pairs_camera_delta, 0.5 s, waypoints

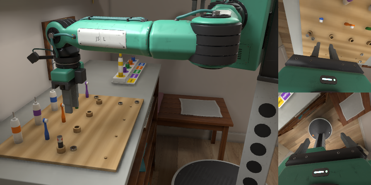R 309 -420 1287, -1 93 38, 53 -31 79, 110. L -196 39 712, -2 92 38, 18 -37 91, 31. Base. Camera 426, 2 -93 -38

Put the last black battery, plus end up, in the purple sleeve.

R: position x=+0 y=+1 z=+0 rotation rx=-0.1 ry=+0.0 rz=+0.0 | L: position x=-20 y=+52 z=-58 rotation rx=-0.3 ry=-0.2 rz=+0.3 | base forward=+0 left=+0 turn_left=+0.0
